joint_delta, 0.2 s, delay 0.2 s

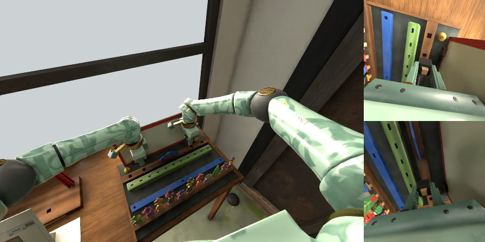R joints 80 24 -112 64 -108 72 -79, 531 -197 112, 0 0 -100, 98 18 0, 29. L joints 70 11 -93 69 98 -90 8, 485 48 121, 1 0 -100, 98 20 1, 29. Torso joints 487. Base. Camera 105 -25 689, 69 -22 -69, -31 -95 0

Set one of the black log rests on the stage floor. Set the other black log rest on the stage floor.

R578480505646471569674471 L568618507664580428536471 B500500500
